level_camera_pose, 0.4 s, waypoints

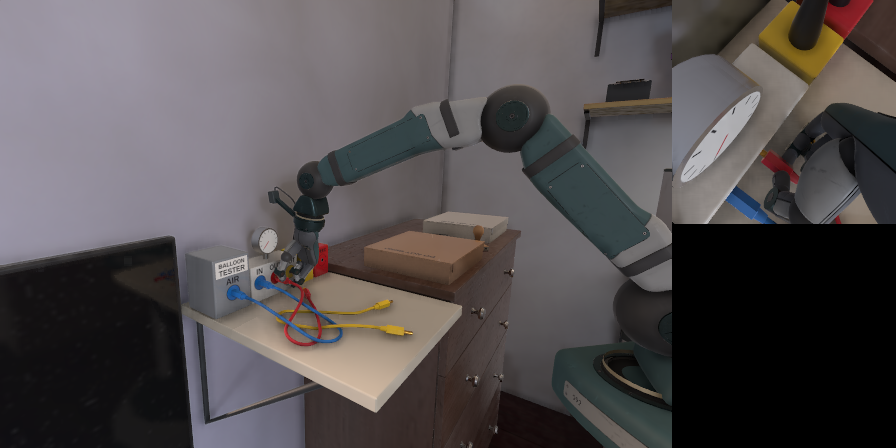R -113 267 692, -53 76 -39, 41 63 66, 1, tips 17 35 105, 18 57 107, 7 45 63. Base. Camera 298, 0 19 98, 100 0 0
R472567423447576461541563566001t500500500i500500500m500500500 B500500500

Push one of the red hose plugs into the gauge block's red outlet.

R469566425447575461541563566000t503514493i504485490
